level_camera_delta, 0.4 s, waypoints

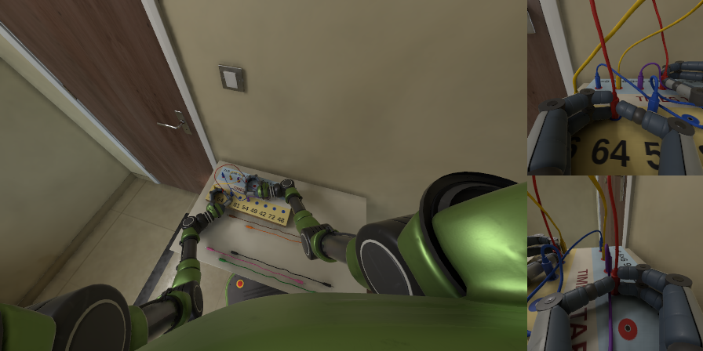R -99 823 487, -82 14 55, 54 -12 83, 2, tips 0 -9 126, 12 11 130, -12 10 131. L -211 823 435, 24 3 97, 96 13 -24, 3, tips 0 10 127, 12 -11 131, -12 -10 130. Base. Camera 877, 0 84 54, 100 0 0

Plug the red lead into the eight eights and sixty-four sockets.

R511498492499500500514t500491504i500505500m500506500 L497499487500500500513t500508503i500496500m500494500 B500500500
